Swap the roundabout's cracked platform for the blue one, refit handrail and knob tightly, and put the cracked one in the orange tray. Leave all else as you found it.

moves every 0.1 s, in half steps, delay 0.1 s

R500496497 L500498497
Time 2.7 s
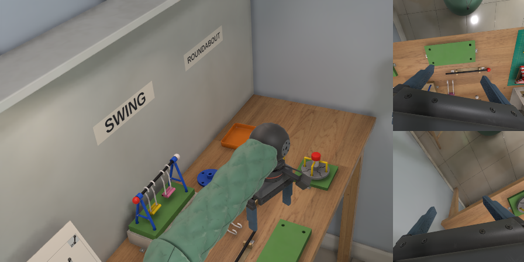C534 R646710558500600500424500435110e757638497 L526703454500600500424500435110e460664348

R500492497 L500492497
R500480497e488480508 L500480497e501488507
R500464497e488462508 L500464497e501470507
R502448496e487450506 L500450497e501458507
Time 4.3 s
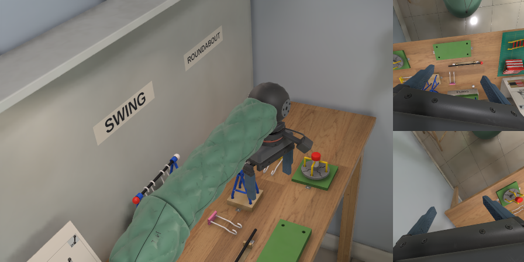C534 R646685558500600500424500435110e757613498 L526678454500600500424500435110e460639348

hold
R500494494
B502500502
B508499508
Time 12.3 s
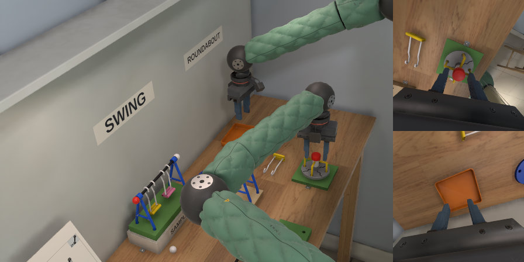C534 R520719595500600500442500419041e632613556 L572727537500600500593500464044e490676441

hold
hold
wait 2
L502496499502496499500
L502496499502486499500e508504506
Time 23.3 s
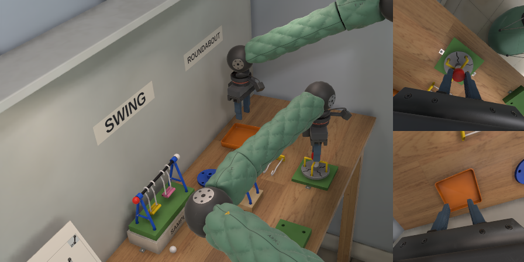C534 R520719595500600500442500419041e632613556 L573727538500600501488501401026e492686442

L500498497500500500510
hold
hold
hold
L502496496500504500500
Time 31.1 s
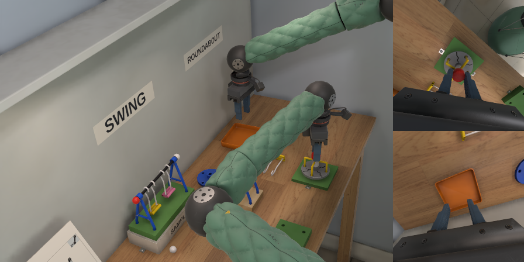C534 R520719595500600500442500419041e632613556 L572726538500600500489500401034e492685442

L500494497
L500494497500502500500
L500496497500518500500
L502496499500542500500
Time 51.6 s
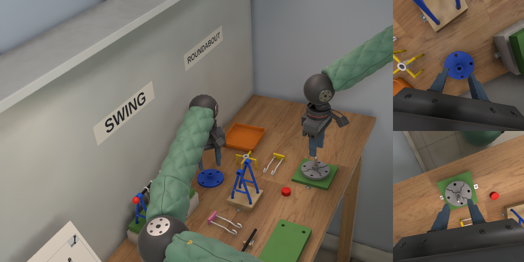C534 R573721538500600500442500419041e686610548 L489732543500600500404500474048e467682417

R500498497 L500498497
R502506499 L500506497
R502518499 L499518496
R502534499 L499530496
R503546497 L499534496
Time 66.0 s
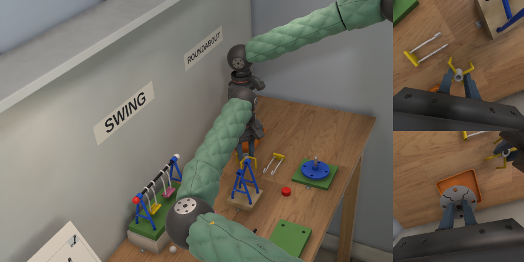C534 R521718595500600500443500418020e633614556 L519735554500600500403500474027e481684433

L544438483
L568438475
L589442471e519480518
L599450467e522482523
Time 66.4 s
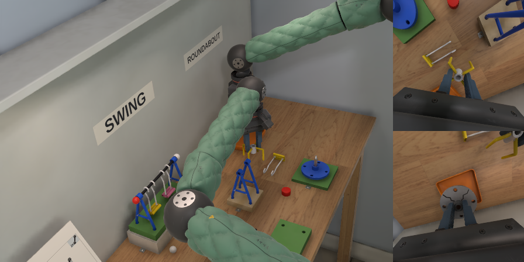C534 R521718595500600500443500418020e633614556 L527724552499600500403500474027e481679434

L602458467499500498500e524488522
L603466466
L602470465
L605478465
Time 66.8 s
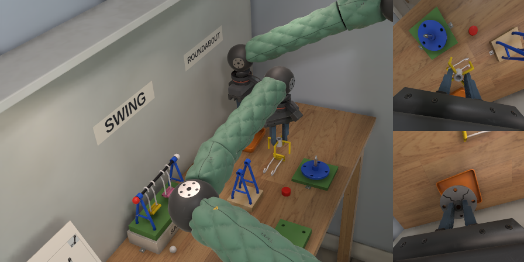C534 R521718595500600500443500418020e633613556 L547715545500600500403500474027e485674437

L600486466
L596496467e532506528
L564516476
L531528487
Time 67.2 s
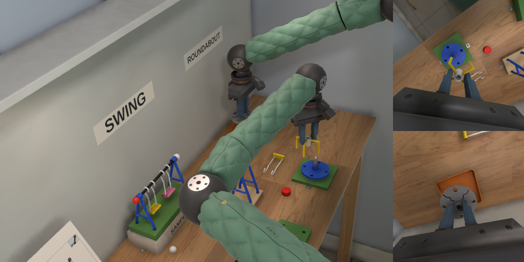C534 R521718595500600500443500418020e633614556 L568713539500600500403500474027e490674441

L509528495
L503522497
L502514499
L503506497
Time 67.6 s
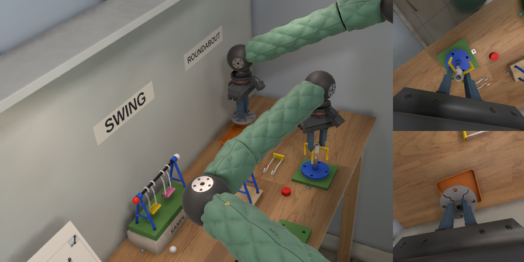C534 R521718595500600500443500418020e633614556 L572719538500600500403500474027e491677442

L502500496
L500498497
hold
hold
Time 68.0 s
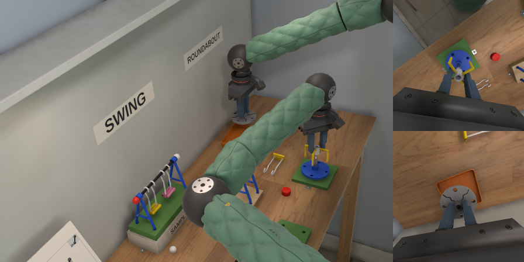C534 R521718595500600500443500418020e633614556 L573720538500600500403500474027e491678442

hold
L500498497
L500502497503502500500
L500506497
L500508497
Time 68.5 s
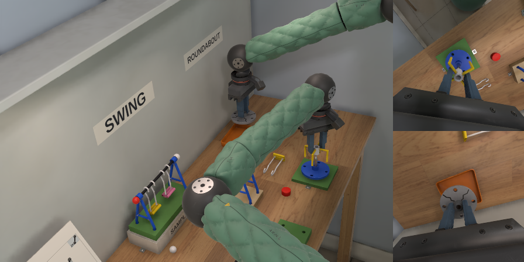C534 R521718595500600500443500418020e633614556 L572721538500600500403500475027e491678442

L500508497
L502508496
L502508496
L500510497
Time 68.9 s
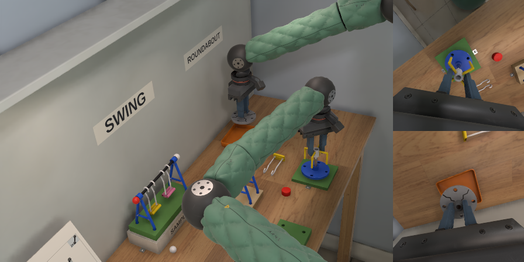C534 R521718595500600500443500418020e633614556 L572723538500600501403500475027e491680442

L500510497
L500510497
L502508499
L502508499
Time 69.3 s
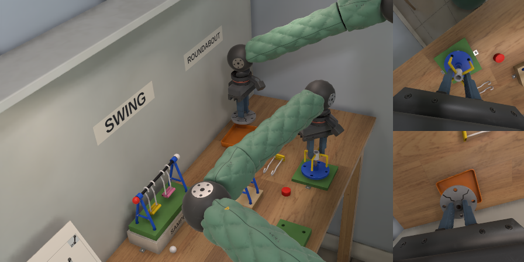C534 R521718595500600500443500418020e633614556 L572726537500600501403500475026e491681442

L500510497
L500510497500500500500
L500508497
L500508497
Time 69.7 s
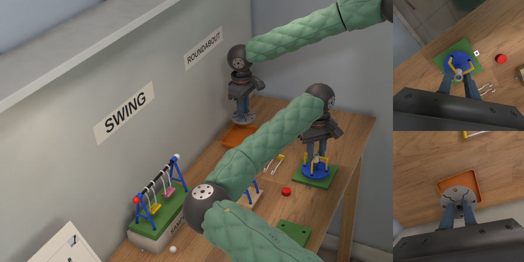C534 R521718595500600500443500418020e633614556 L572728538500600501403500475026e491683442

L500508497
L500508497
L500508497
L500508497
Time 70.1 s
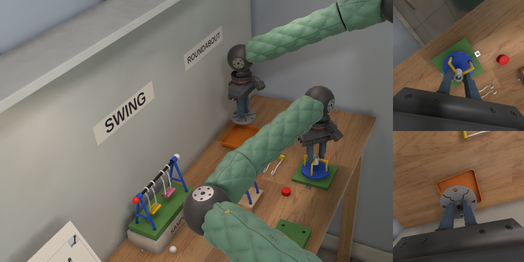C534 R521718595500600500443500418020e633614556 L572731538500600500403500475026e491684441

L500504497
hold
hold
L500498497500500500519
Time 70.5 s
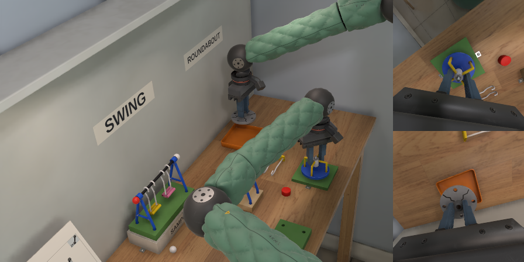C534 R521718595500600500443500418020e633614556 L572732538500600500403500475026e491685441

hold
hold
hold
L502494496
L502486496
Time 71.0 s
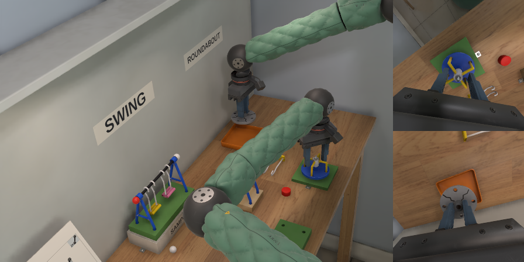C534 R521718595500600500443500418020e633614556 L572732538500600500403500475045e491685441

L500474497
L500458497
L499448496500496500500
L491448489500484500500e495474497
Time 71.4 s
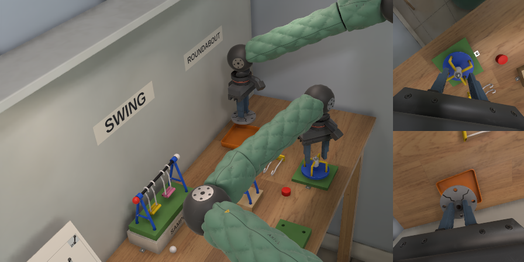C534 R521718595500600500443500418020e633614556 L572728537500600500403500475045e491683441

L477458480500470500500e484484488
L453468464500446500500e464494471
Re483514504 L435480453500426500500
L425494444500410500500e441514445
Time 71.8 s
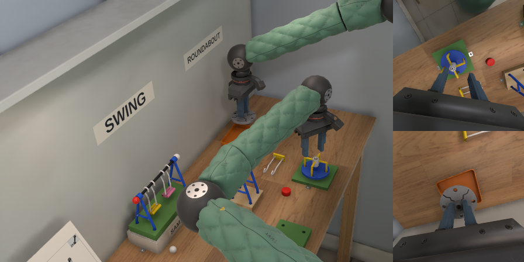C534 R521718595500600500443500418020e633615556 L568720534500600500411500455045e486679438

Re480502507 L425506441500400500500
L432536443499400498500e449548441
L441542456500408500500e461542452
L460554466498428501500
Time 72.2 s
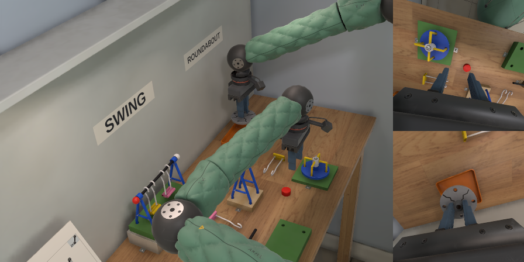C534 R521718595500600500443500418020e633614556 L552721523500600501458501409045e474681425

L476546481498450501500
L489532491500468500500
L498522494500480500500
L500512494500490500500
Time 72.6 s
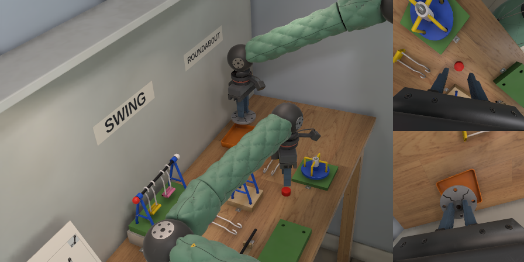C534 R521718595500600500443500418020e633615556 L546732519500600500497500400045e469688420

L500506497500494500500
L500502497
hold
hold
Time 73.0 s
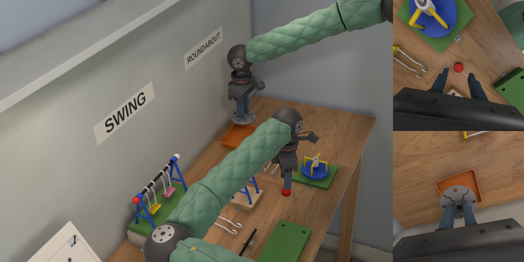C534 R521718595500600500443500418020e633615556 L546734518500600500503500400045e469690419

hold
L500508497
L502518499
L502532499
L502536499
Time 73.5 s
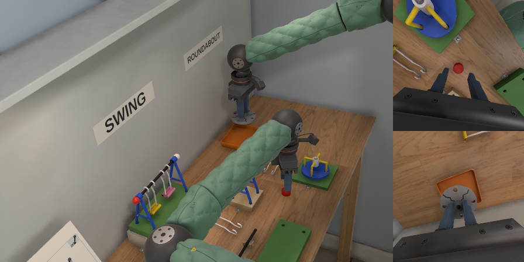C534 R521718595500600500443500418020e633615556 L546736518500600500502500400045e469691419

L502532499
L502520499
L502512496
L502508496
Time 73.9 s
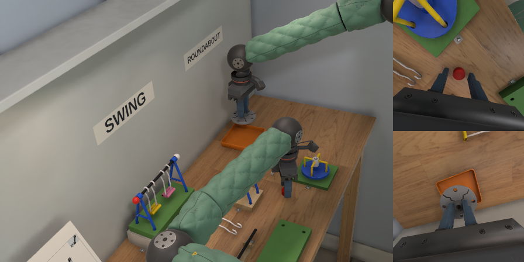C534 R521718595500600500443500418020e633615556 L546743519500600500502500400045e470695419

hold
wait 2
L500496497500500500471
hold
hold
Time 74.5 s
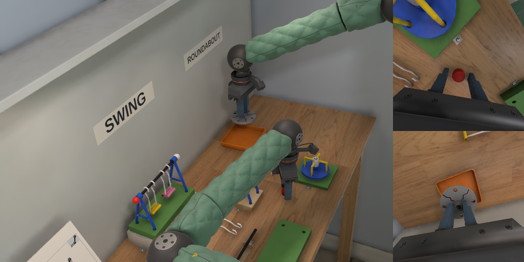C534 R521718595500600500443500418020e633615556 L546744519500600500502500400045e470696419

hold
hold
hold
L500492497
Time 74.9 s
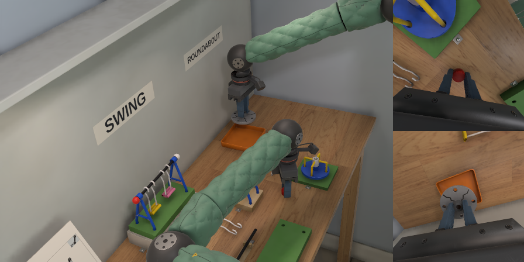C534 R521718595500600500443500418020e633615556 L546744519500600500502500400026e470696419

L500482497
L502468499
L503454500e505476512
L514436507
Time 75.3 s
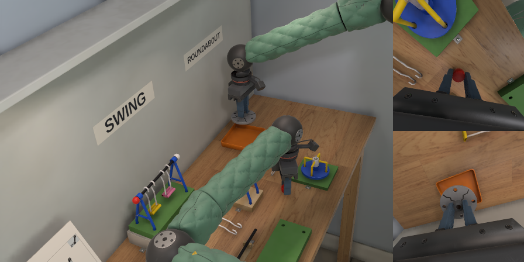C534 R521718595500600500443500418020e633615556 L546740519500600500502500400026e470694419

L527416516
L546416529
L561428543
L576448554
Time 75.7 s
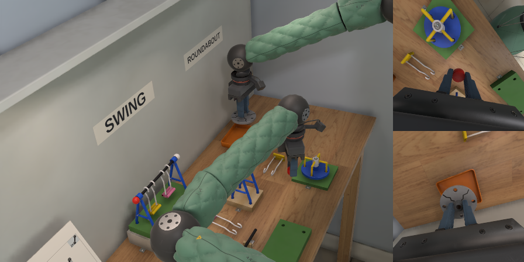C534 R521718595500600500443500418020e633615556 L553725523500600500502500400026e473686425

L581468557e572482570
Re481510506 L570486547e562490560
L556496537
L535508522
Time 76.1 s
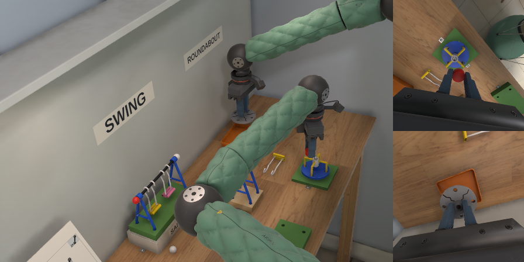C534 R521718595500600500443500418020e633613556 L568720534500600499502499400026e486680438

L523504514
L512506505
L506506500
hold
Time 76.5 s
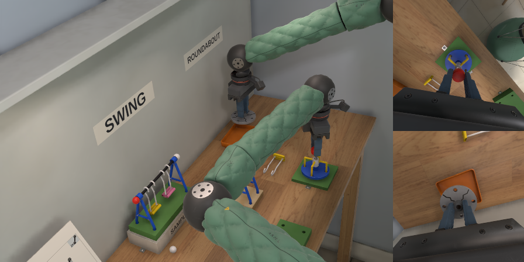C534 R521718595500600500443500418020e633614556 L572721537500600500503500400026e491682442

hold
hold
L503502497
L503506497
L503508497
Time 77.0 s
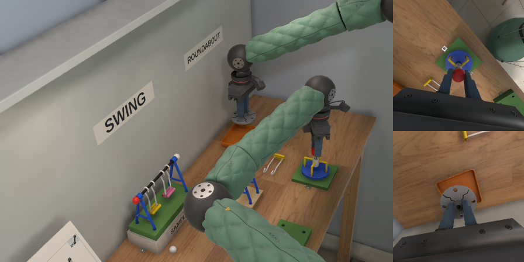C534 R521718595500600500443500418020e633614556 L572722538500600500502500400026e491682442

L500508497
L500508497
L500508497
L503508497
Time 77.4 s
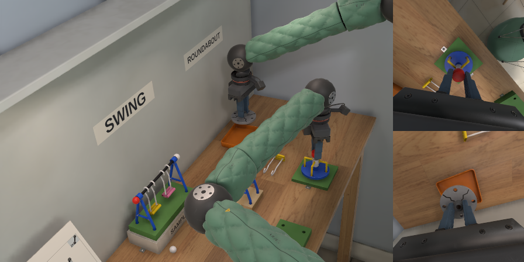C534 R521718595500600500443500418020e633614556 L573725538500600500502500400026e492684442

L503506497
hold
hold
hold
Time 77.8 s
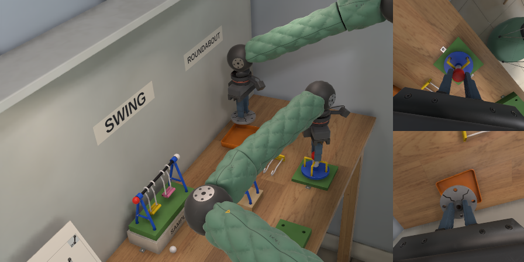C534 R521718595500600500443500418020e633614556 L573726538500600500502500400026e492684442

L500498497502524499500
L500498497502552499500
L500498497500580500500e501494502
L502498499500600500500
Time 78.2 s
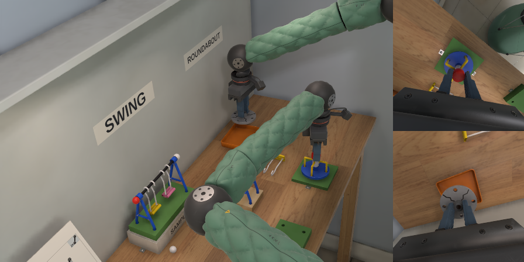C534 R521718595500600500443500418020e633614556 L573726538500600500479500402026e491684442

L502498499500612500500
L502498499500616500500e507500505
L502498499500618500500
L502498499503614500500e501494502
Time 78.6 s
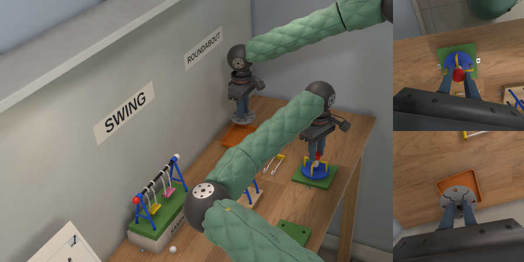C534 R521718595500600500443500418020e633615556 L573726538500600500415500447026e491682442

L502498499503614500500
L502498499500614500500
L502498499500616500500e507502505
L502498499500616500500
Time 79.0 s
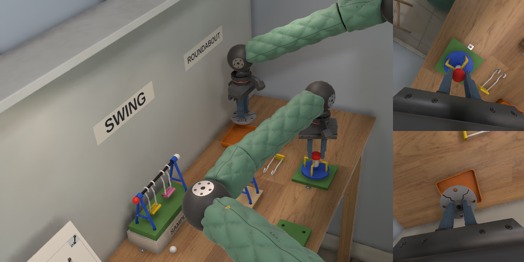C534 R521718595500600500443500418020e633615556 L572726538500600500403500525026e491680442

L502498499500618500500
L502498499502614499500e504500505
Re484516503 L502498499502616499500
L502498499503618500500
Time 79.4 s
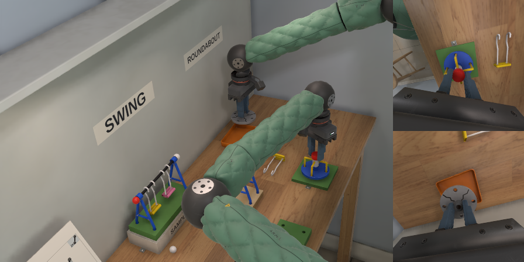C534 R521719595500600500443500418020e633615556 L572726538500600500452500588026e491679442

L502498499501618502500
L503498497500614500500
L503498497502616499500
L503498497502618499500
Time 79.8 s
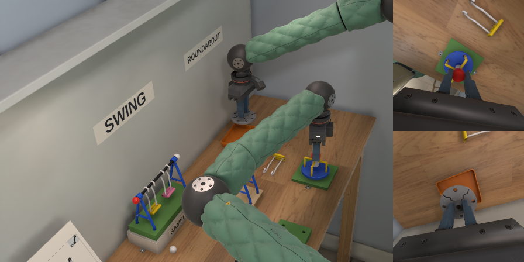C534 R521718595500600500443500418020e633614556 L572726538500600500533500595026e491677442

L503498497502616499500e505502503
Re484514506 L503498497502614499500
L503498497502614499500e504502505
Re485526505 L503498497500606500500
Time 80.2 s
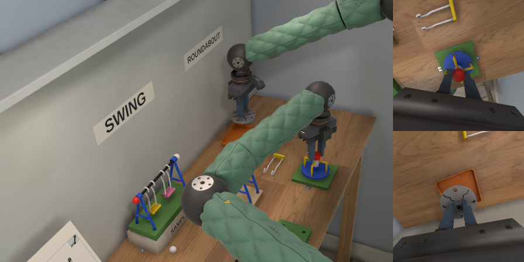C534 R521718595500600500443500418020e632613556 L572726538500600500591500541026e491677442

L503498497500572500500e507508505
L502498496502530499500
hold
hold
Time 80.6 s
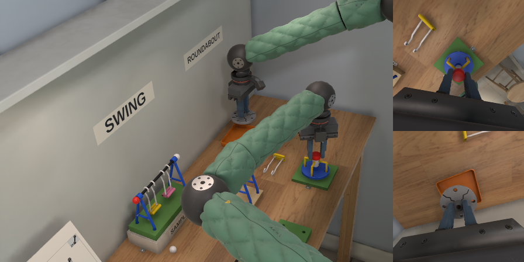C534 R521718595500600500443500418020e633614556 L572726538500600500600500500026e491676442

L500496497500500500500
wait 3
L500498497500500500510
hold
hold
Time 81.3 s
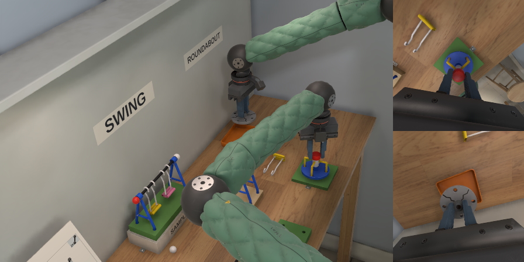C534 R521718595500600500443500418020e633614556 L572726538500600500600500499026e491677442

L503498497
L503498497500498500500
L502496499500480500500
L500496497500456500500
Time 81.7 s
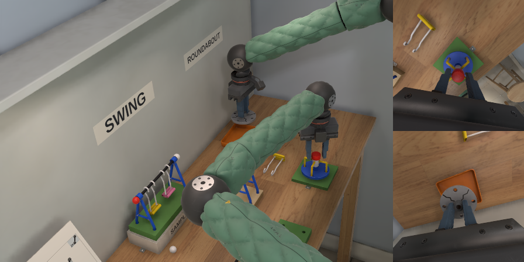C534 R521718595500600500443500418020e633614556 L573727538500600500600500500036e491677442

L500496497500428500500
L500498497500408500500e507512505
L500498497500394500500
L500496497500392500500e507510505
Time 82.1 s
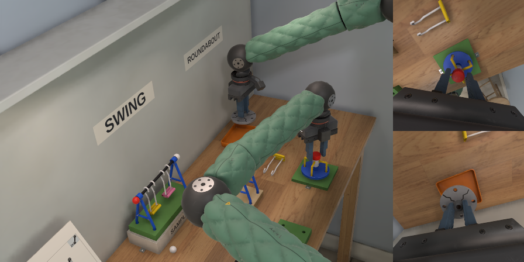C534 R521718595500600500443500418020e633614556 L573727538500600500590500544036e491678442

L500496497500392500500
L502496499501390502500e508510506
L502498496500392500500
L500496497500390500500e508512506
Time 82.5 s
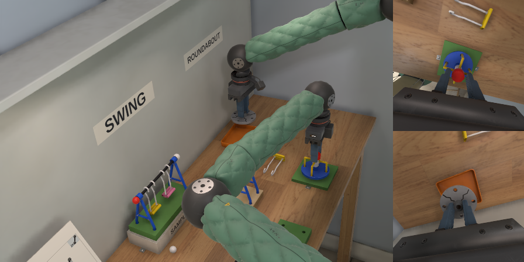C534 R521718595500600500443500418020e632613556 L573727538500600500534500594036e491679442

L500494497500392500500
L502496496500394500500e508510506
L502498496500394500500
L499496498500390500500
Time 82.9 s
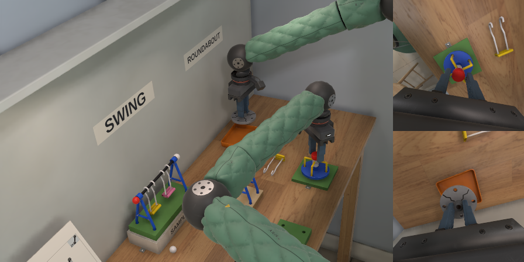C534 R521718595500600500443500418020e632613556 L573727538500600500459500591036e491680442

L502496499500390500500e505510503
L502498499500394500500
L500496497500392500500
L500496497500390500500
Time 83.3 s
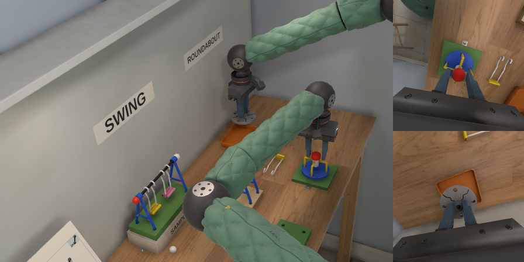C534 R521718595500600500443500418020e633614556 L573727538500600500407500537036e491681442

L500496497500390500500e505512503
L502498496500394500500
L500496497500392500500
L500496497500392500500
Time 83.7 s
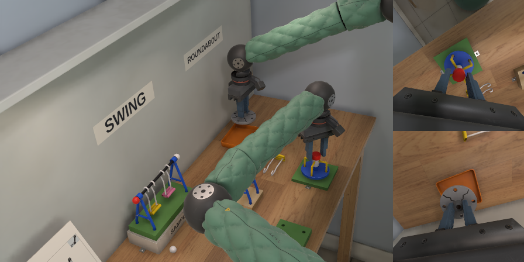C534 R521718595500600500443500418020e633614556 L573727538500600500408500461036e491683442

L500496497500392500500
L502498496500394500500e510518505
L502498499500392500500
L500496497500396500500e505512503
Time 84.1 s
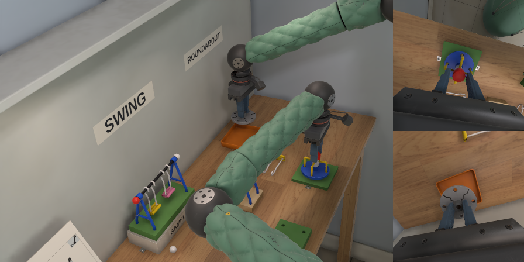C534 R521718595500600500443500418020e633614556 L573727538500600500461500408036e492686442

L502498496500426500500
L500496497500468500500
hold
hold
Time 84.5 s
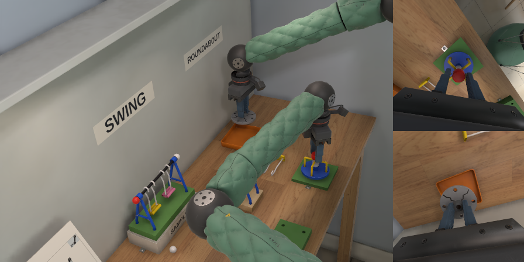C534 R521718595500600500443500418020e633614556 L573727538500600500511500401036e492688442

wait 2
L500496497501500502481
hold
L500496497500500500500
hold
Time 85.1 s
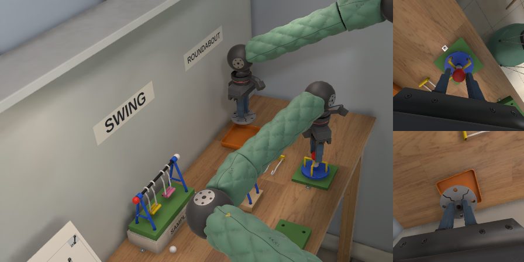C534 R521718595500600500443500418020e633614556 L573727538500600500511500401031e492687442

hold
hold
L502498499500502500500
L502498499500508500500
L502498499500520500500
